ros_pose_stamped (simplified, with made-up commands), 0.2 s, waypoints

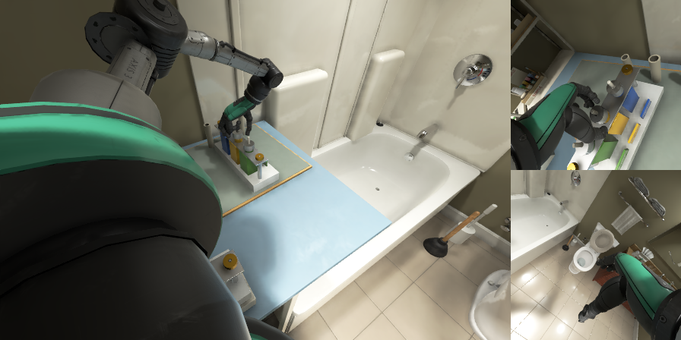R 424 -420 512, 0 0 -100, 100 0 0, 96, tips 15 -12 123, 21 106 124, 4 106 125, -13 107 122, -28 104 102. L 408 570 164, 0 -1 -100, 79 -62 0, 49, tips 15 -14 124, 23 -79 125, 6 -79 125, -10 -40 66, -22 -39 60. Base. Head 50 42. Camera 69 64 555, 46 57 -69, 76 -65 -3
right_pose: {position: {x: 0.4240, y: -0.4202, z: 0.5116}, orientation: {x: -0.707, y: -0.707, z: 0.001, w: 0.001}}
right_gripper: {position: 0.0960}
right_thumb: {thumb_x: 0.0149, thumb_y: -0.0120, thumb_z: 0.1231}
right_index: {index_x: 0.0211, index_y: 0.1056, index_z: 0.1242}
right_middle: {middle_x: 0.0039, middle_y: 0.1063, middle_z: 0.1253}
right_ring: {ring_x: -0.0126, ring_y: 0.1067, ring_z: 0.1216}
right_little: {little_x: -0.0282, little_y: 0.1044, little_z: 0.1022}
left_pose: {position: {x: 0.4078, y: 0.5697, z: 0.1640}, orientation: {x: 0.899, y: 0.439, z: -0.001, w: 0.002}}
left_gripper: {position: 0.0495}
left_thumb: {thumb_x: 0.0151, thumb_y: -0.0145, thumb_z: 0.1243}
left_index: {index_x: 0.0234, index_y: -0.0787, index_z: 0.1251}
left_middle: {middle_x: 0.0059, middle_y: -0.0792, middle_z: 0.1255}
left_ring: {ring_x: -0.0099, ring_y: -0.0403, ring_z: 0.0661}
left_little: {little_x: -0.0217, little_y: -0.0389, little_z: 0.0597}
base: {forward: 0.0000, left: 0.0000, turn_left: 0.000}
head: {pan: 0.866, tilt: 0.735}

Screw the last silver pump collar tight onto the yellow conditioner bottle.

right_pose: {position: {x: 0.4232, y: -0.4201, z: 0.5120}, orientation: {x: -0.707, y: -0.707, z: 0.001, w: 0.001}}
left_pose: {position: {x: 0.4012, y: 0.5742, z: 0.1667}, orientation: {x: 0.875, y: 0.485, z: -0.001, w: 0.002}}
left_gripper: {position: 0.0500}
left_thumb: {thumb_x: 0.0152, thumb_y: -0.0146, thumb_z: 0.1243}
left_ring: {ring_x: -0.0099, ring_y: -0.0403, ring_z: 0.0663}
left_little: {little_x: -0.0214, little_y: -0.0390, little_z: 0.0592}
head: {pan: 0.864, tilt: 0.733}
